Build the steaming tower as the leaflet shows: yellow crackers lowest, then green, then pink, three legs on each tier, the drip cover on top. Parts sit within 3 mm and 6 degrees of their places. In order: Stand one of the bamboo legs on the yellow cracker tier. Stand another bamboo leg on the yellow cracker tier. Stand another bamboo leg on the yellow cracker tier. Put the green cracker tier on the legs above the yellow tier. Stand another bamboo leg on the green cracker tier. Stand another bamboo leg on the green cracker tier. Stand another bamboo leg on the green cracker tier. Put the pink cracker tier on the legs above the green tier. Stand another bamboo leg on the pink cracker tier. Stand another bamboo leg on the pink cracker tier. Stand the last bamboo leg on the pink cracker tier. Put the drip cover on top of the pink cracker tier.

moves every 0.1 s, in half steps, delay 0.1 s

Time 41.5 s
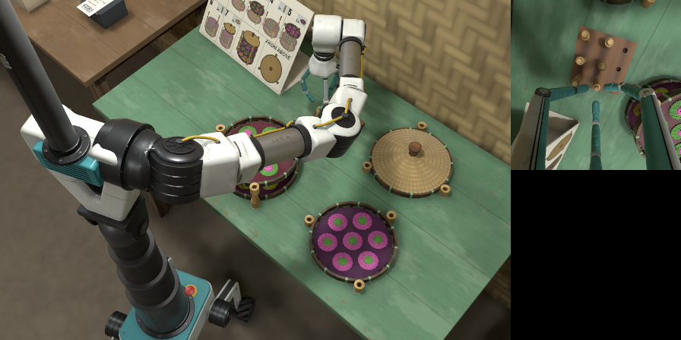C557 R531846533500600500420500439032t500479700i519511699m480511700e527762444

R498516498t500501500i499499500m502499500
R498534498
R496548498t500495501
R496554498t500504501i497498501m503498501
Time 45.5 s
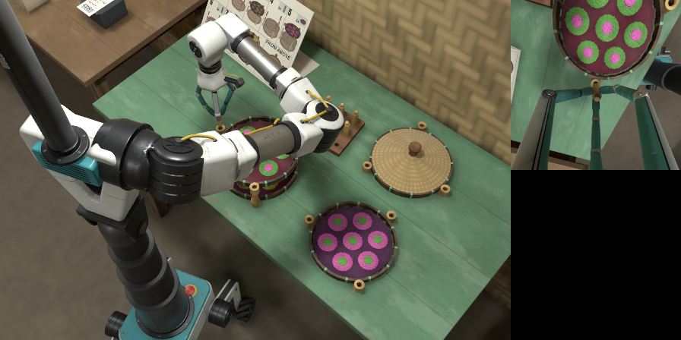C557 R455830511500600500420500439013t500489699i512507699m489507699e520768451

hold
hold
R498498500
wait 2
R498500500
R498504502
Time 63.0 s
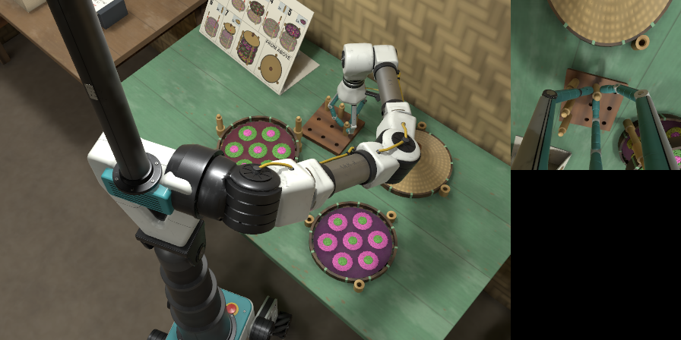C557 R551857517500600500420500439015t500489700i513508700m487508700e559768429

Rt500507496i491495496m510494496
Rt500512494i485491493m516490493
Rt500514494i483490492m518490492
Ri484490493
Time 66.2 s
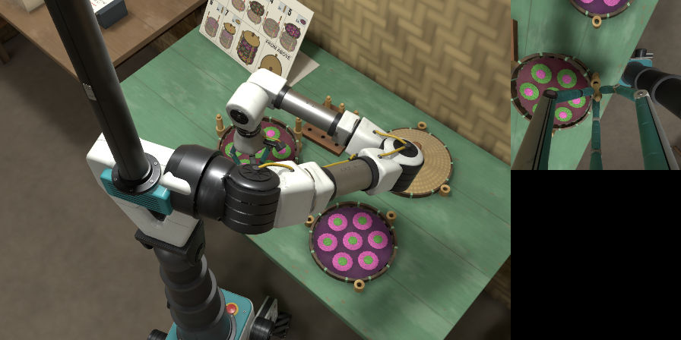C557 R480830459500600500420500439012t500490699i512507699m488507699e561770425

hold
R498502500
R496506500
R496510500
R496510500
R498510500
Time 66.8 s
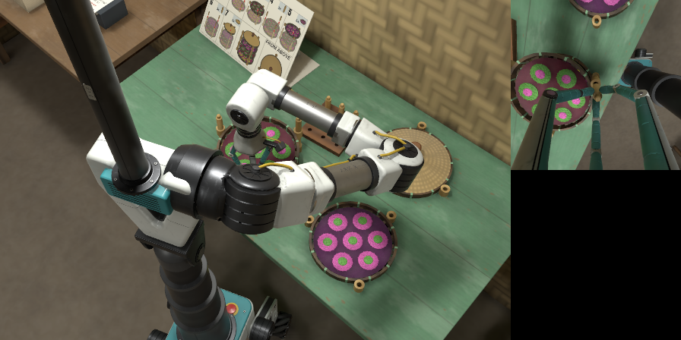C557 R480831459500600500420500439012t500490699i512507699m488507699e560770425

R498510498t500511497i482492493
R498512498
R496512498
R496512498
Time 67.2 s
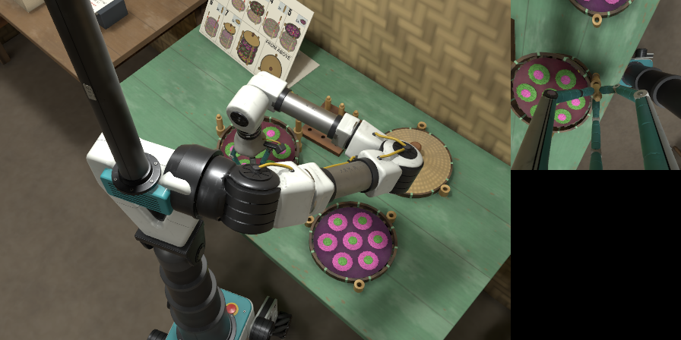C557 R480833459500600500420500439012t500490699i512507699m488507699e560771424

R498512498
R498512498
R498510498
hold
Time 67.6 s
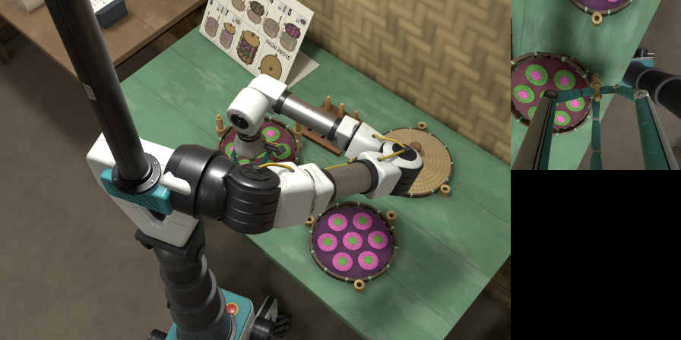C557 R480836459500600500420500439012t500490699i512507699m488507699e560772423

hold
hold
hold
R498500500
Rt500506498i491495497m509495497
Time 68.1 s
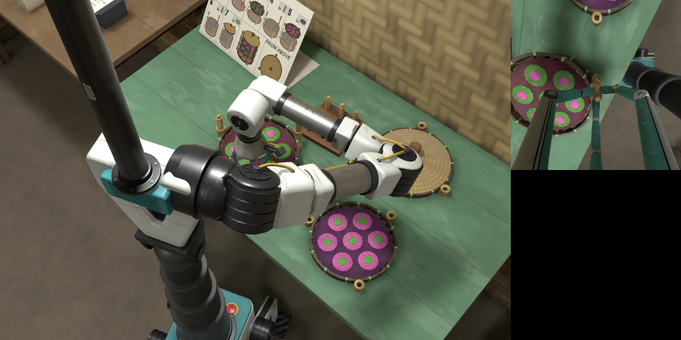C557 R480836459500600500420500439012t500490699i512507699m488507699e560772423

R498496500t500501500i500500501m500500501
R496494498t500499500i501501500m499501500
R496492498t500498500i501501500m499501500
R496488498t500500499i499500499m501499499
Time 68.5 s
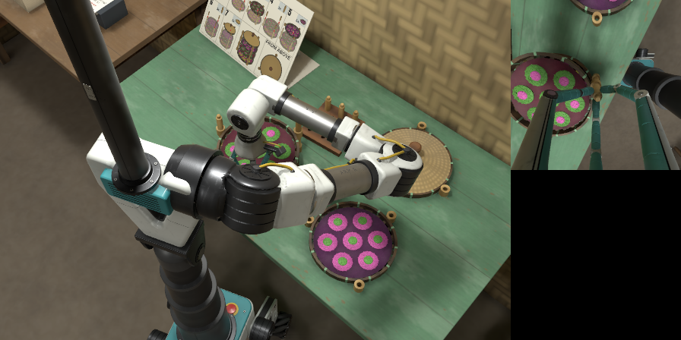C557 R480835459500600500420500439017t500488699i514509699m486508700e560772423

R498484498t500499500i500500499m500500499
R498470498t500494500i504502500m496502500
R498452498t500486500i511506500m489506500
R506434496t500493500i506503500m495503500
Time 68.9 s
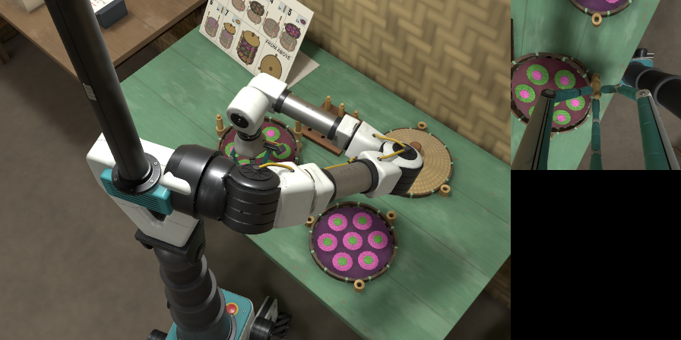C557 R480832459500600500420500440028t500482699i518511699m482510699e560771424

R521426489500502500500t500492500i507503500m494504500
R549436475i504502500m497502500
R578458459500504500500t500490500i508505500m492505500
R601486448500504500500t500495500i505503500m495503500
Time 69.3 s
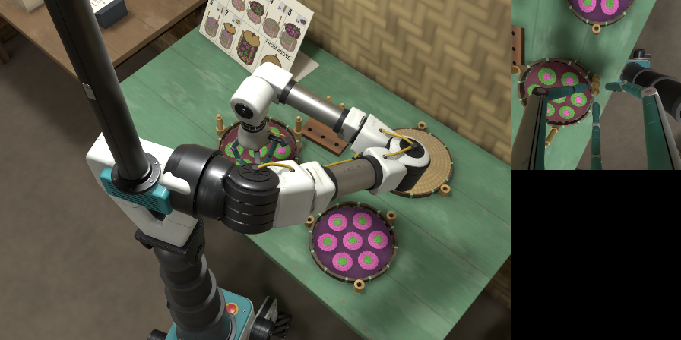C557 R487822456500600500420500440045t500472699i526515699m475515699e565765419

R615512441500504500500t500492500i508504500m492504500
R618532438500506500500i504502500m496502500
R618544440t500491500i508504500m492504500
R617554441500506498500t500495500i504503500m496503500
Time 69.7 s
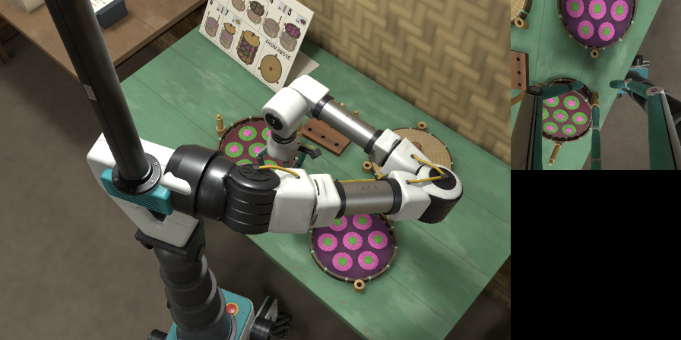C557 R506825447499600500418499443062t500463699i533519699m467519699e575757392

R615560443t500492500i508505500m492505500
R613564443500506498500t500489500i510506500m490506500
R611568445t500484500i514508500m486508500
R609572445500506498500t500483500i515508500m485508500
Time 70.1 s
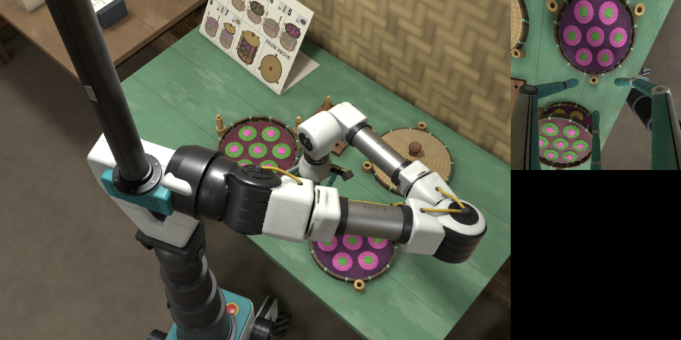C557 R524836438500600500417499445090t500450699i545526699m455526699e577747369

R607578447t500483500i515509500m485509500
R601578450500504500500t500483500i515509500m485509500
R589578454500504500500t500483500i515509500m485509500
R570568464t500484500i515508500m485509500
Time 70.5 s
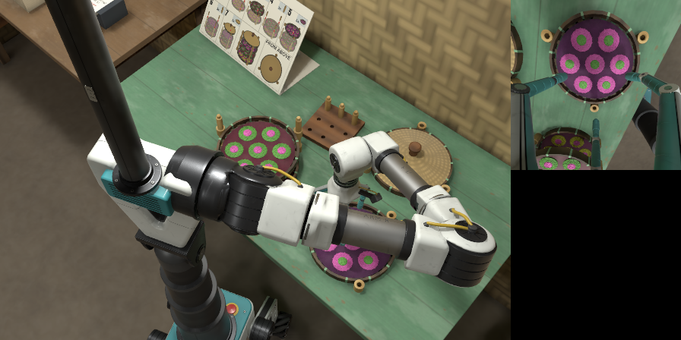C557 R542850429499600499415499447142t500424699i567539699m433539700e575739357

R547556475t500484500i515508500m485508500
R527538484t500484500i515508499m485508499
R512520493502500498500t500483497i515509496m485508496
Rt500485495i513508494m487508494
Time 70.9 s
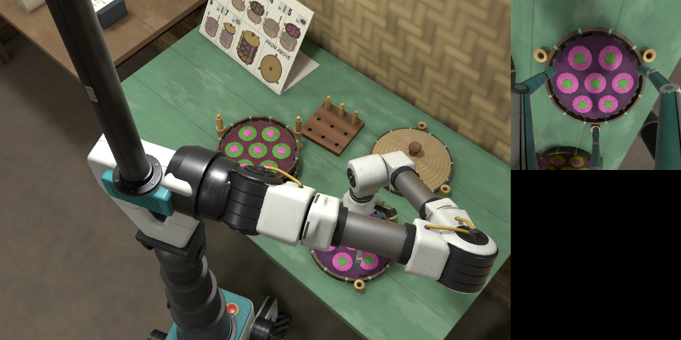C557 R547857426500600500415500447175t500402698i587550697m414550697e575739355

R498502498i507504496m493504496
Ri502501498m497502498
hold
hold
hold
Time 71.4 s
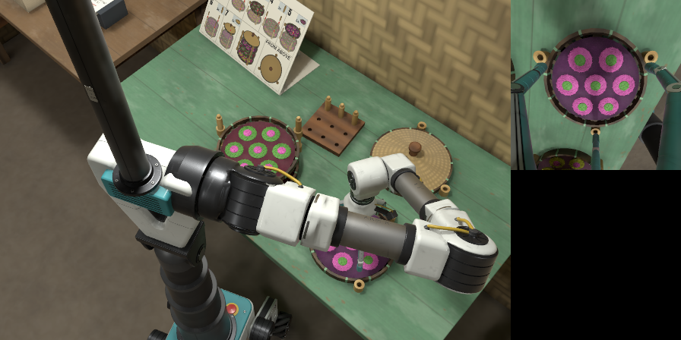C557 R547857426500600500415500447175t500395695i591552694m409553694e575739355

R498510500
R498522500
R498540498
R498550498
R498550498
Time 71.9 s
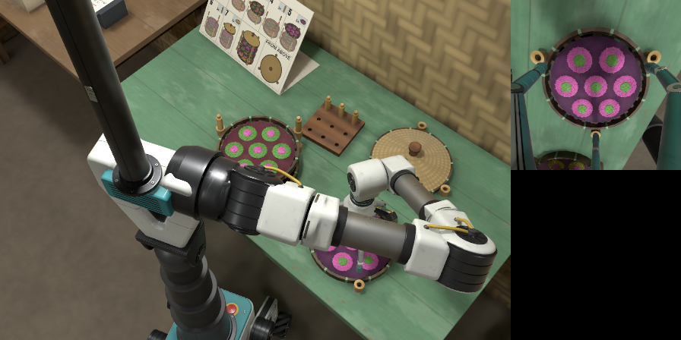C557 R548862426500600500415500447175t500395695i591553694m409553694e575742357

R498542500
R498530500
R498520500t500497498i503502498m498501498
R496512498t500491494i508504494m493504494
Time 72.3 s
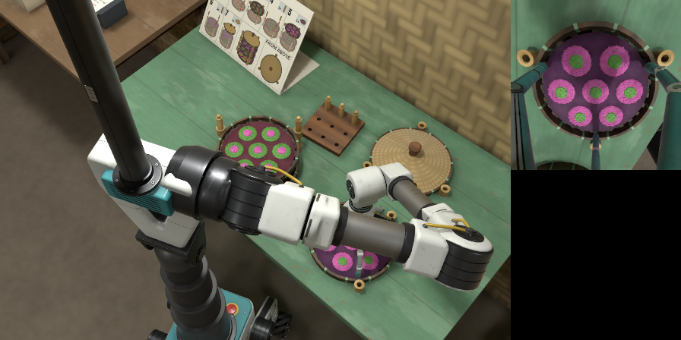C557 R548868426500600500415500447175t500395694i591553694m409553694e575745359

R496504498t500489492i510506492m490506492
hold
Rt500492494i509506493m492505494
Rt500490494i510506493m491505493
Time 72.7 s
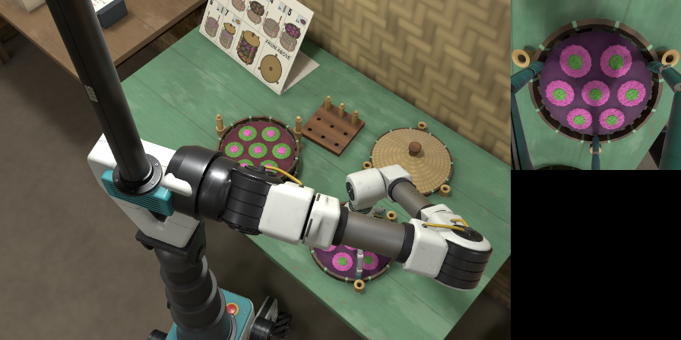C557 R548869426500600500415500448175t500389688i594553689m406554689e575745359

Rt500489494i511507492m490506493
Rt500488494i513508492m489507492
Rt500487493i514510491m487508492
Rt500486493i515511491m486509492
Rt500485493i517512490m484510491
Rt500484492i518512489m483511490
Rt500483491i519513488m482512489
Rt500482490i521514487m481513488
Rt500481490i522515486m479514488
R498494500t500480489i523516485m478515486
R498488500t500478488i524517484m477515485
R498478500t500477487i526518482m476516483
R496468498t500476486i527519481m474517482
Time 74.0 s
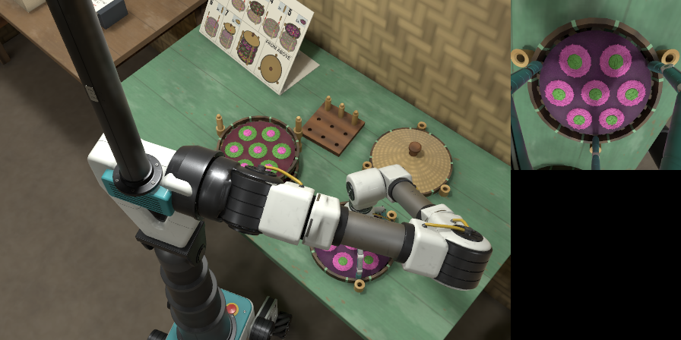C557 R548868426500600500415500447175t500389689i594553689m406554689e575745359

R494454500i528520480m473518481
R492438502500502500500t500475486i529520479m472519480
R487418511i531521478m471519479
R477400521500504500500i532522477m469520478
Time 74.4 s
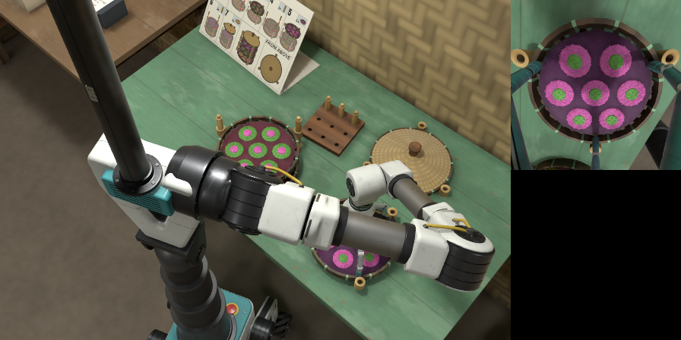C557 R547860427500600500415500448175t500389689i594554689m406554689e575741357

R464390532i532522476m468520476
R451388545500504500500t500474485i533523474m467521475
R438392558i534522473m466521474
R428402569498504500500i535523472m465521473e514524559
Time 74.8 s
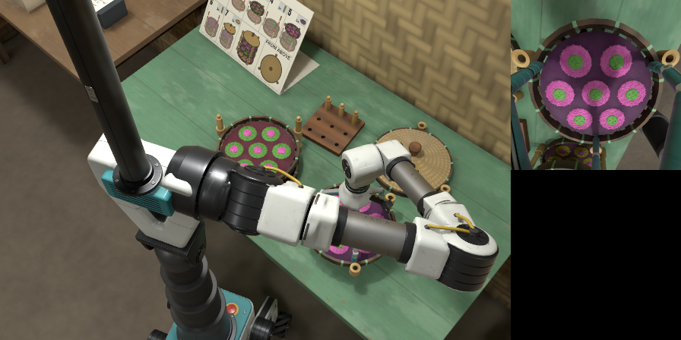C557 R542845432500600500414500450175t500390689i594555690m406555689e576740358

R421412577i536523471m464522472e513538585
R415422581500504500500i537524470m464522471
R409432586i537524469m463522470
R405442588500504500500m462522470
